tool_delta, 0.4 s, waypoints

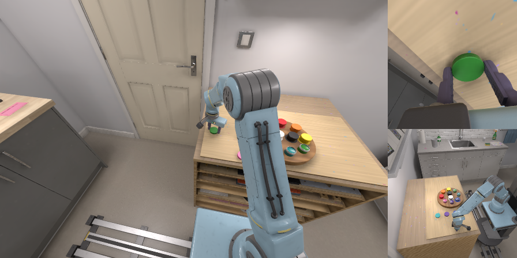R 91 558 534, 0 100 0, 86 0 -51, 45. Base. Camera 583, 0 73 69, 100 0 0

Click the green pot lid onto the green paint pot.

R503516482500499500491 B500500500
